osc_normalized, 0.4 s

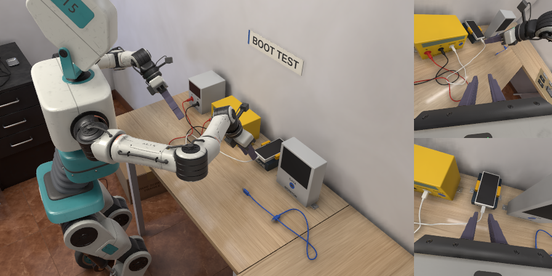R 583 -253 86, 48 6 -87, 23 -97 5, 30. L 399 -35 178, 31 -64 -70, -33 -77 55, 30. Base. Camera -68 -1217 1109, 34 69 -63, 90 -44 0

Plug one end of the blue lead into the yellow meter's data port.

[-0.095, -0.051, -0.011, -0.220, 0.168, 0.358, 0.63, 0.155, -0.277, -0.285, 0.009, -0.070, 0.289, 0.53, 0.000, 0.000, 0.000]
